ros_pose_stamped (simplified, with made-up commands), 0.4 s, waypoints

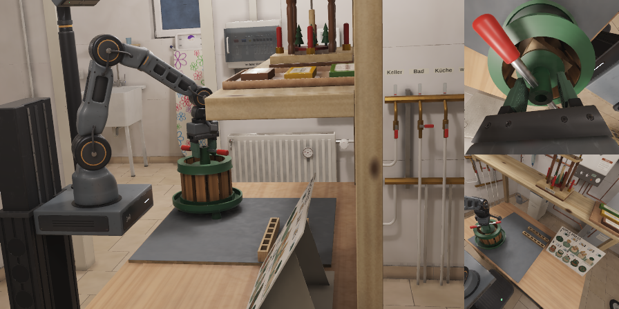R 374 192 215, -1 0 -100, -71 -71 1, 52. Base. Camera 875 -1728 657, -20 95 -22, 98 19 -6
pose: {position: {x: 0.3740, y: 0.1916, z: 0.2148}, orientation: {x: 0.924, y: -0.383, z: -0.004, w: 0.003}}
gripper: {position: 0.0521}
base: {forward: 0.0000, left: 0.0000, turn_left: 0.000}

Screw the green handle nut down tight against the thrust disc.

pose: {position: {x: 0.3739, y: 0.1918, z: 0.2150}, orientation: {x: 0.924, y: -0.383, z: -0.004, w: 0.003}}
gripper: {position: 0.0231}
base: {forward: -0.0001, left: 0.0000, turn_left: 0.000}
